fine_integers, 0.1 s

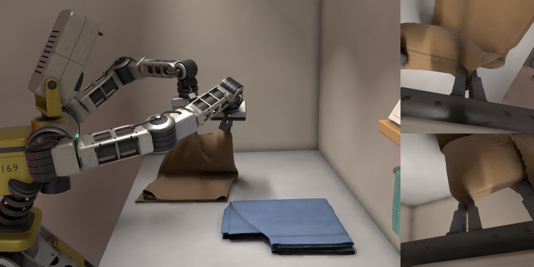R 593 108 964, 9 70 -71, -98 17 5, 5. L 481 140 952, 7 5 -100, -97 22 -6, 8. Base. Camera 237 -1463 1350, 16 96 -24, 98 -18 -4
59286,10790,96357,-15785,19208,7035,540,48086,13965,95170,-19111,23882,-114,763,0,0,0

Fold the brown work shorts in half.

59398,11084,96454,-15790,19169,7076,464,47917,14231,95170,-19147,23883,-91,474,0,0,0
